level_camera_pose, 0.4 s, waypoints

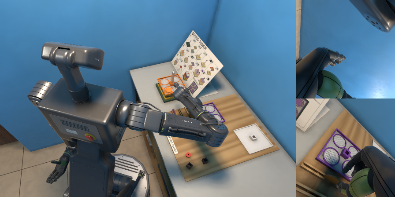R 261 971 701, 2 100 -8, 96 0 29, 10, tips 15 29 124, 15 65 126, 6 43 74, -10 40 66, -21 39 60. L -579 1153 402, -33 -75 -57, 8 -62 78, 96, tips 15 12 123, 21 -106 124, 4 -106 125, -13 -107 122, -28 -104 102. Base. Camera 1854, -1 77 64, 100 1 0
R565743425502600492596500529010t500500500i500500500m500500500r500500500l500500500 L355788350467425443508438578096t500500500i500500500m500500500r500500500l500500500 B500500500

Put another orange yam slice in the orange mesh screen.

R565743426503600492596499529010m500500499
